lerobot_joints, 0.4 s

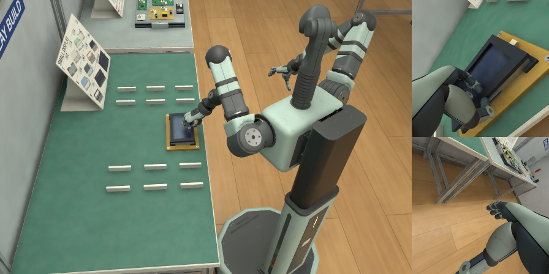R joints 162 44 -9 134 17 18 -36, 418 -325 884, -1 0 -100, 100 -2 -1, 81, tips 13 -28 93, 18 106 93, 3 107 94, -10 107 91. L joints 127 -9 31 114 58 -8 75, 446 166 830, -2 2 -100, -49 -87 0, 5, tips 15 -26 90, 15 -49 91, 5 -38 53, -8 -36 47. Torso joints 672. Base. Camera -524 852 2004, 54 -43 -72, -59 -81 4
{"right_j1.pos": 161.8, "right_j2.pos": 44.2, "right_j3.pos": -8.7, "right_j4.pos": 134.3, "right_j5.pos": 17.3, "right_j6.pos": 18.2, "right_j7.pos": -36.2, "right_grip.pos": 100, "right_thumb_x.pos": 12.8, "right_thumb_y.pos": -27.6, "right_thumb_z.pos": 93.0, "right_index_x.pos": 17.8, "right_index_y.pos": 106.1, "right_index_z.pos": 93.1, "right_middle_x.pos": 3.3, "right_middle_y.pos": 106.9, "right_middle_z.pos": 93.9, "right_ring_x.pos": -10.4, "right_ring_y.pos": 106.8, "right_ring_z.pos": 91.4, "left_j1.pos": 126.8, "left_j2.pos": -9.5, "left_j3.pos": 31.4, "left_j4.pos": 114.2, "left_j5.pos": 57.6, "left_j6.pos": -7.7, "left_j7.pos": 74.8, "left_grip.pos": 6, "left_thumb_x.pos": 14.7, "left_thumb_y.pos": -26.1, "left_thumb_z.pos": 90.2, "left_index_x.pos": 15.5, "left_index_y.pos": -49.2, "left_index_z.pos": 91.5, "left_middle_x.pos": 5.4, "left_middle_y.pos": -37.7, "left_middle_z.pos": 53.0, "left_ring_x.pos": -8.2, "left_ring_y.pos": -35.8, "left_ring_z.pos": 46.5, "t1.pos": 672.0, "forward.pos": 0.0, "left.pos": 0.0, "turn_left.pos": 0.0}

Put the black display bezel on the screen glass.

{"right_j1.pos": 161.8, "right_j2.pos": 44.2, "right_j3.pos": -8.6, "right_j4.pos": 134.2, "right_j5.pos": 17.3, "right_j6.pos": 18.2, "right_j7.pos": -36.2, "right_grip.pos": 100, "right_thumb_x.pos": 12.8, "right_thumb_y.pos": -27.8, "right_thumb_z.pos": 92.8, "right_index_x.pos": 17.3, "right_index_y.pos": 106.6, "right_index_z.pos": 92.7, "right_middle_x.pos": 3.2, "right_middle_y.pos": 107.1, "right_middle_z.pos": 94.3, "right_ring_x.pos": -10.5, "right_ring_y.pos": 106.6, "right_ring_z.pos": 91.4, "left_j1.pos": 126.7, "left_j2.pos": -9.5, "left_j3.pos": 31.4, "left_j4.pos": 114.1, "left_j5.pos": 57.5, "left_j6.pos": -7.6, "left_j7.pos": 74.8, "left_grip.pos": 5, "left_thumb_x.pos": 14.2, "left_thumb_y.pos": -25.6, "left_thumb_z.pos": 90.3, "left_index_x.pos": 15.4, "left_index_y.pos": -49.2, "left_index_z.pos": 91.5, "left_middle_x.pos": 5.4, "left_middle_y.pos": -37.7, "left_middle_z.pos": 53.0, "left_ring_x.pos": -8.2, "left_ring_y.pos": -35.9, "left_ring_z.pos": 46.5, "t1.pos": 672.0, "forward.pos": 0.0, "left.pos": 0.1, "turn_left.pos": 0.0}
